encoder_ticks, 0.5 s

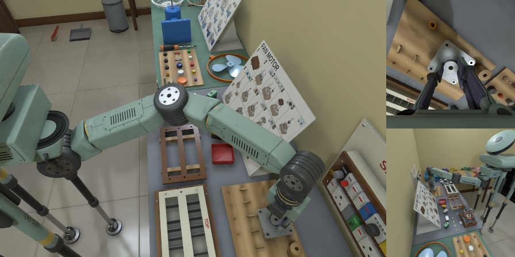R joints -11 107 96 65 72 91 -89, 815 -233 66, 0 0 -100, 59 -81 0, 29. Torso joints 554. Base. Camera 571 -477 770, 6 66 -75, 99 -14 -4
1918,3263,3145,2790,2869,3089,1037,29,554,0,0,2048

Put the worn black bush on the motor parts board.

1918,3263,3145,2791,2869,3089,1036,44,554,0,0,2048
